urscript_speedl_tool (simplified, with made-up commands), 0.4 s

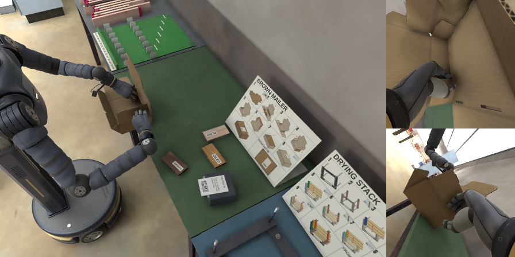R -248 1046 857, 4 68 74, -54 -61 59, 36, tips 15 21 124, 21 73 125, 4 72 125, -12 73 121, -28 75 110. L -336 1113 1079, 36 86 36, -76 4 65, 0, tips 21 -46 121, 20 -57 126, 8 -51 124, -12 -46 119, -23 -47 107. Base. Camera 1933, 0 79 61, 100 0 0

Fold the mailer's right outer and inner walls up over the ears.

right: speedl(in_tool([-0.019, 0.067, 0.050, 0.06, -0.12, -0.11]), a=5)
right: rq_move(154)
right: set_thumb([0.000, 0.000, 0.000])
right: set_index([0.000, 0.002, -0.002])
right: set_middle([0.000, 0.000, 0.000])
right: set_ring([0.000, 0.000, 0.000])
right: set_little([0.000, 0.000, 0.000])
left: speedl(in_tool([0.000, 0.000, 0.000, 0.00, 0.00, 0.00]), a=5)
left: rq_move(255)
left: set_thumb([0.000, 0.000, 0.000])
left: set_index([0.000, 0.000, 0.000])
left: set_middle([0.000, 0.000, 0.000])
left: set_ring([0.000, 0.000, 0.000])
left: set_little([0.000, 0.000, 0.000])
set_base([0.000, 0.000, -0.002])
